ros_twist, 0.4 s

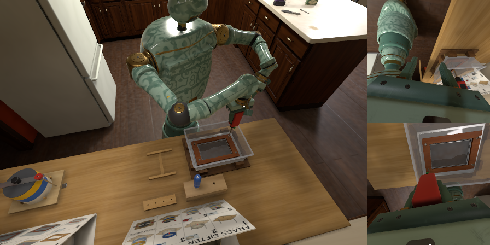R 438 30 202, -1 -1 -100, -32 -95 1, 42. L 341 249 136, -2 -55 -83, 87 -42 26, 57. Base. Camera 721 -485 854, -50 36 -78, 61 79 -2

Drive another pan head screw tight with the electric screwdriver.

right_twist: {linear: {x: 0.000, y: 0.000, z: -0.016}, angular: {x: 0.00, y: 0.00, z: 0.00}}
right_gripper: {position: 0.032}
left_twist: {linear: {x: 0.000, y: 0.000, z: 0.000}, angular: {x: 0.00, y: 0.00, z: 0.00}}
left_gripper: {position: 0.057}
cmd_vel: {linear: {x: 0.000, y: 0.000}, angular: {z: 0.000}}
